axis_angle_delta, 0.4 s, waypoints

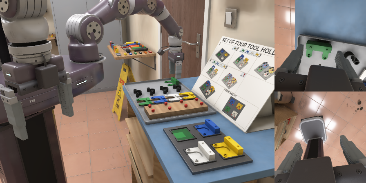R 311 -158 230, 0 0 -100, 0 -100 0, 94. L 142 721 58, 1 1 -100, 76 -65 0, 79. Base. Camera 706 -377 444, -56 74 -37, 81 59 -4

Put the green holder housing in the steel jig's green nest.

right position: 0.0 0.0 0.0
left position: -0.2 0.1 -3.1; rotation: 0.12 0.70 0.71 0.7
base: 0.0 0.0 0.0
